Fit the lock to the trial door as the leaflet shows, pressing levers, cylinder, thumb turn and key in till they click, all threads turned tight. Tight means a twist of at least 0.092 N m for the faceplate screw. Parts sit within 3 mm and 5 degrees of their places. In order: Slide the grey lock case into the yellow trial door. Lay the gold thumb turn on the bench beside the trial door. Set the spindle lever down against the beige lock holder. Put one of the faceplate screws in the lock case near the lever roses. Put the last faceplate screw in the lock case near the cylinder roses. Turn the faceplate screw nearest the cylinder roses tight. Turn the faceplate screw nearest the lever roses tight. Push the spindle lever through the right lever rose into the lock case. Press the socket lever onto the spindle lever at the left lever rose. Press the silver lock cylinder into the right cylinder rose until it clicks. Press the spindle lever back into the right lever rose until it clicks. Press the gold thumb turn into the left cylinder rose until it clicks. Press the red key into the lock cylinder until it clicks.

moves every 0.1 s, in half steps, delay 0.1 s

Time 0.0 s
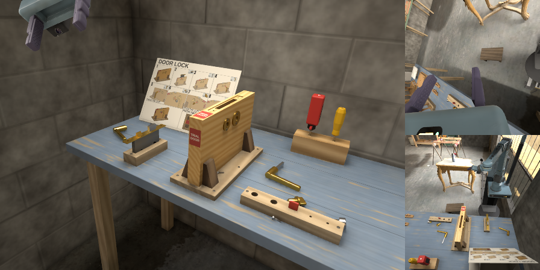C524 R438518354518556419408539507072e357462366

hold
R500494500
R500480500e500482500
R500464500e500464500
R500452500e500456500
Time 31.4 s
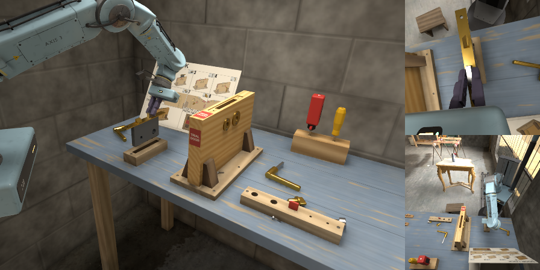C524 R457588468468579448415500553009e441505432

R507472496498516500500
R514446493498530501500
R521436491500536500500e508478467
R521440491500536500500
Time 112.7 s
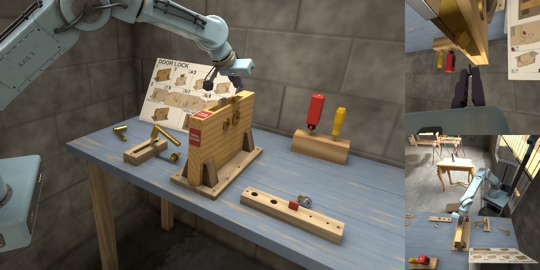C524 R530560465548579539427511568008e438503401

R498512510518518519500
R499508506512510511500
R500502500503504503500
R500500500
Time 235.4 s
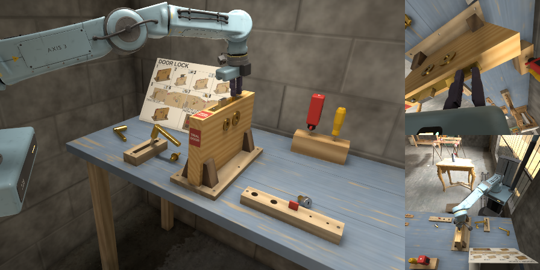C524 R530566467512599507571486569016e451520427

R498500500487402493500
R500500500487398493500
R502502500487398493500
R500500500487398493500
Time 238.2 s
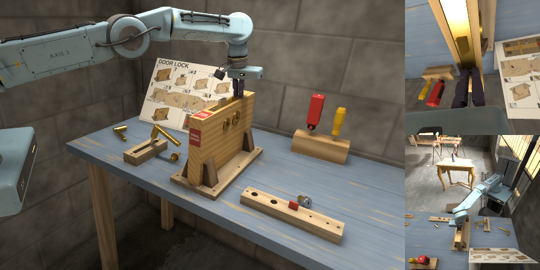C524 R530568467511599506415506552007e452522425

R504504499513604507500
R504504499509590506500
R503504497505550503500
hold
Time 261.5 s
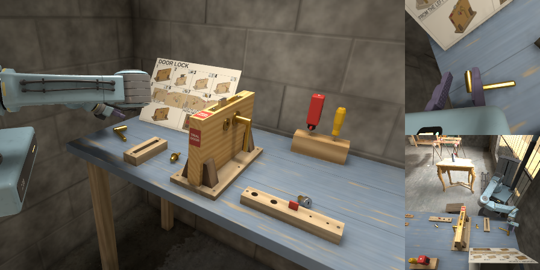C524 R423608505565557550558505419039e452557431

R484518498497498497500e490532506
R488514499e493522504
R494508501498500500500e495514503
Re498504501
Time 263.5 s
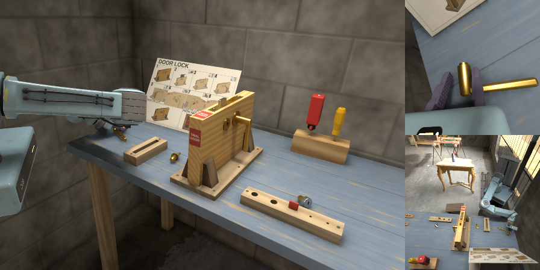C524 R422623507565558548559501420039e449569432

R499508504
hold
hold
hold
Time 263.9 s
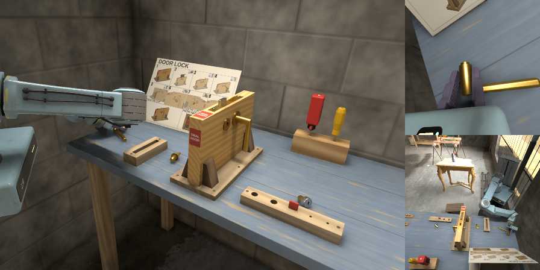C524 R421623508565559549560501420024e449569432

hold
hold
R502470500e504486499
R500438500e508468500
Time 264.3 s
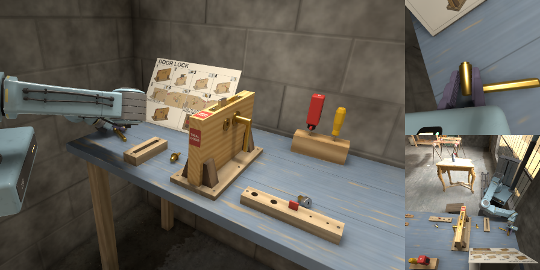C524 R421623508565559549560501420023e449569432

R500446500
R500480500
hold
hold
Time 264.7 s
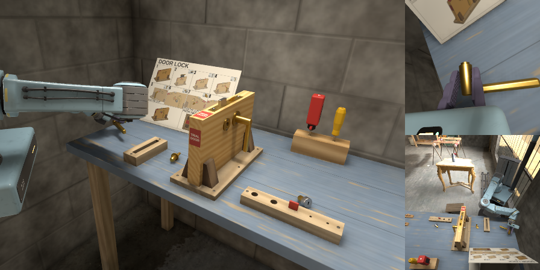C524 R422614508565559548559501419023e450564432

R498470500
R498446500499498498500
R500454498488492491500e503460505
R503478497479486485500e501472504
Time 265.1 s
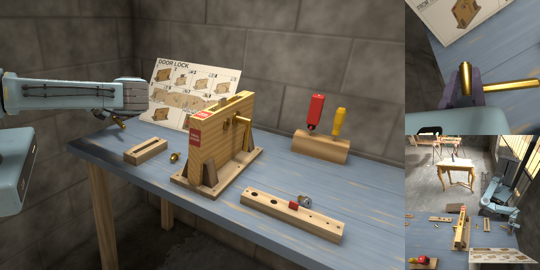C524 R422607508565559549560499420023e451558433

R503488497476482482500
R503488495474482481500
R505488495474482479500
R507490496474482481500e499474504
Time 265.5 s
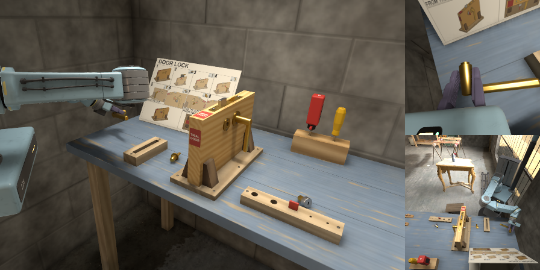C524 R422604507567559546569476431023e450551434

R507490496476482482500e497480503
R508490494474482481500e500476502
R508492494474482481500
R510494494474484481500
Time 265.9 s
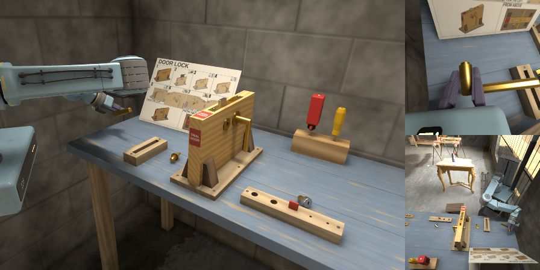C524 R424602506568558545572457446023e450547435

R512490495474484481500
R512492495474484481500e503482497
R512492493474482481500
R512494493474484481500
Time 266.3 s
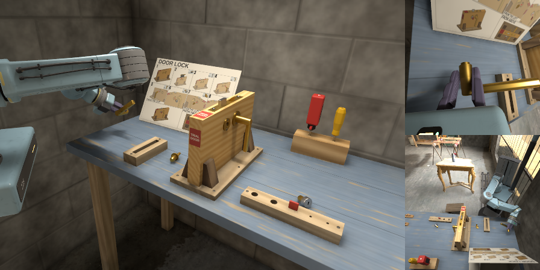C524 R426600505571557542570438466023e450542435

R514492493474484481500
R516494494473484483500e501484496
R516494492471484483500e501488496
R516494492474484481500
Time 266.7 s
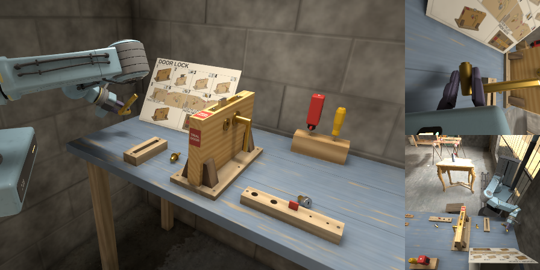C524 R429599503573555540564424489023e450538434

R516494492474484481500
R518494492472484481500
R518494492471484483500e501488494
R520494493471486483500e504494493
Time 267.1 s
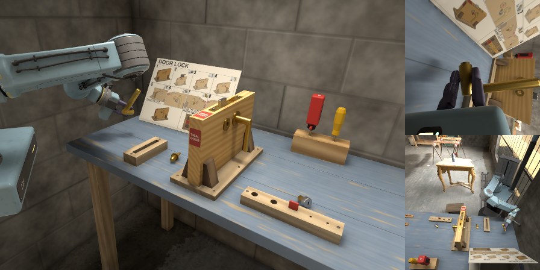C524 R433598501576553538552416513023e450534434

R521496491473486483500e501488494
R520496493472486481500e504484493
R521496491472486481500
R523494491471486483500
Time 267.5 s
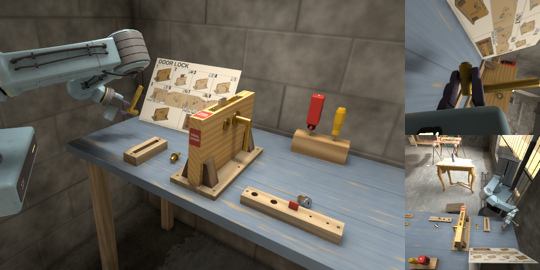C524 R437597500578551536538415536023e451532432

R523494491471486483500
R523496491471486483500e502488492
R525496492471486483500e502492492
R525494490471488483500e504492491
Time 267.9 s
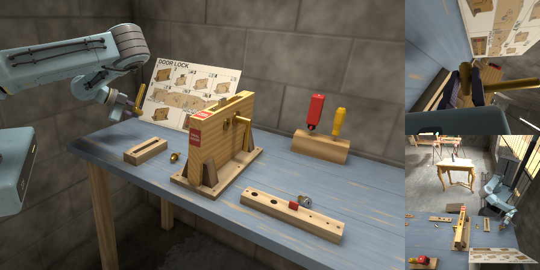C524 R443596498581548534522421558023e451528431

R525494490469488482500e501490494
R527496490469488482500
R527496490471488483500
R527494490471488483500
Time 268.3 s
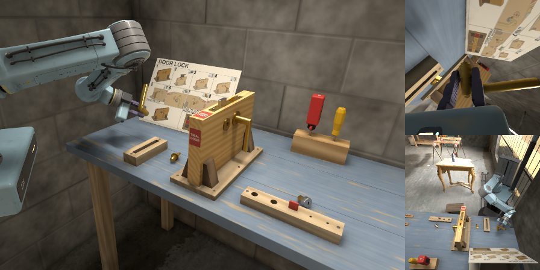C524 R449595495584544531504437578023e451525429

R527494490471488485500e502490490
R527496490469490484500e502492492
R529494491469490482500e499488496
R529494493469490482500e501490494
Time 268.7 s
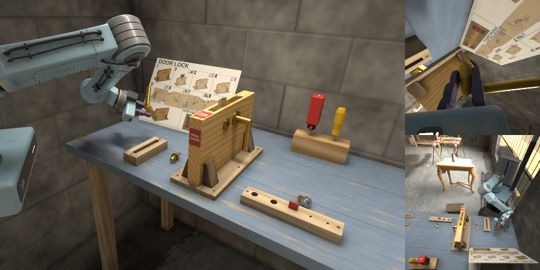C524 R454594493586541529492454588023e452523427

R530494489469490484500e499486494
R530496489469490484500e499486494
R529494491469490484500e499488494
R531492491469492484500e499488496
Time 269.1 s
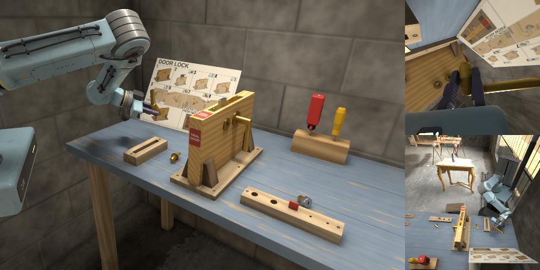C524 R461593491589536527479481596023e451520426

R531492489469492484500e499488496
R530494489469492484500e499490496
R530494489469492484500e499492496
R529492491469492484500
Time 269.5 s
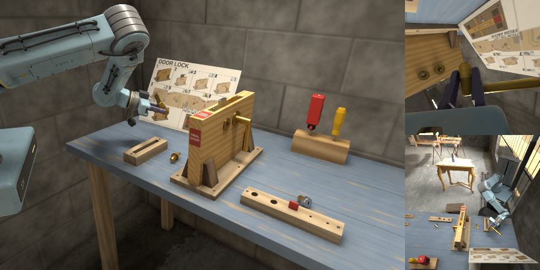C524 R467591489591532525472504596023e451518425

R531490491469494484500
R531492489467494484500
R530492489467494484500e499492498
R530492489469494484500
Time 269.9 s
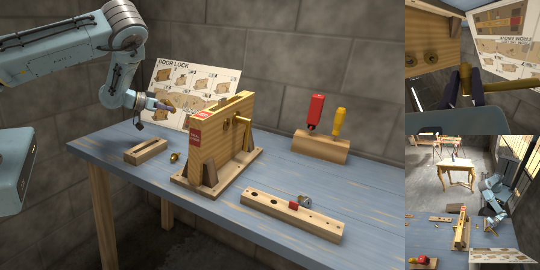C524 R475590487594526523469534589023e451515424

R531492489468496486500
R531490491468496486500
R529490491466496486500e499492498
R530490489467496484500
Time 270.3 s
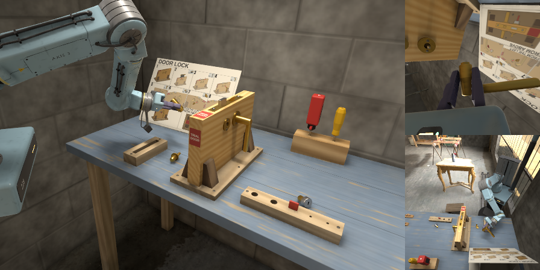C524 R481588485595522520471555578023e450513425

R530490487467498484500
R530490489468498486500
R529490491468498486500
R530490489466498486500e498494500
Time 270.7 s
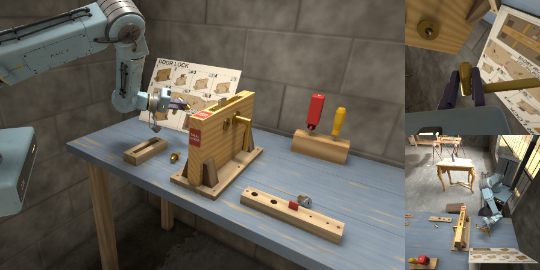C524 R488586482597516518476576561023e449512425

R527488490466500488500e498494500
R528488488466500488500e496494501
R528486488466500486500e495494503
R528488486466500486500e495494503
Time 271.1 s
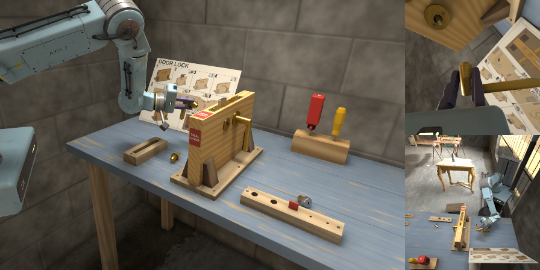C524 R494584480598510515484591539023e448510425

R528486486466502488500e495494503
R525488490468502488500e497496503
R523486489466502488500e497496505
R525488483468502488500
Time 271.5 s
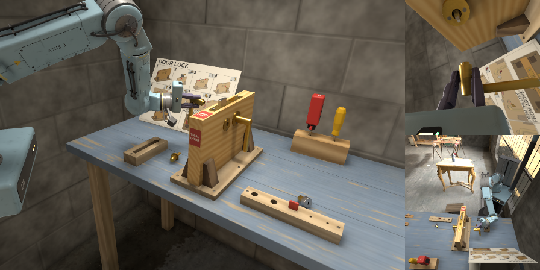C524 R501580477599503512495599511023e447509426

R532492461482502491500
R540502440
R534528445500500500500e524518469
R520550468e525538483
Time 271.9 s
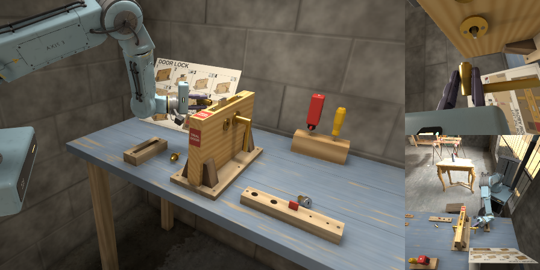C524 R508580467599500511500600499023e450509421

R507540487
R501514496
hold
hold
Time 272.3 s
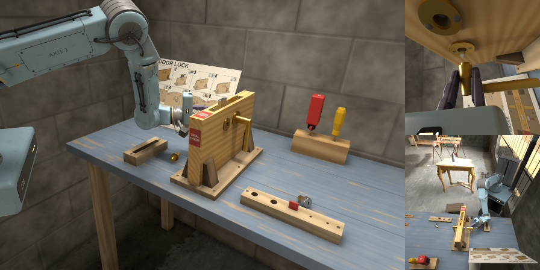C524 R509587465599500511500600499023e452514421

R511496499500494500500
R519492497498490500500
R520494493498492500500
R516498492
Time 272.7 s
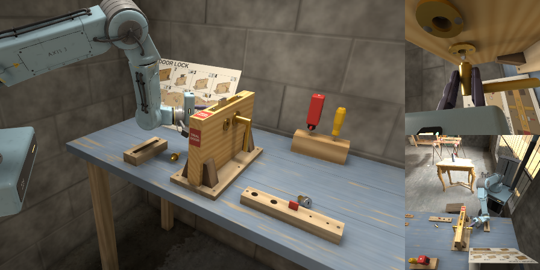C524 R512586464599500516500600498023e452512419

R515498491
R517498488
R523498483
R526498480
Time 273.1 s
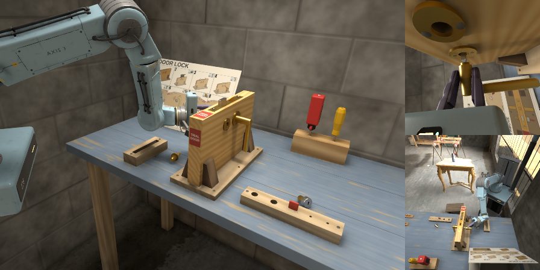C524 R513586464598500518500600498023e453512418

R515500491
hold
hold
R500500500
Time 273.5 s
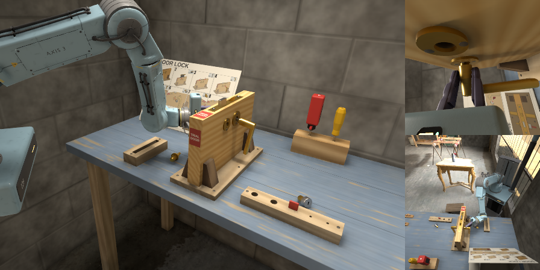C524 R516586462599500517501600498023e453512417

R498500501
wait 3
R500500502
hold
R498500500500502502500
hold
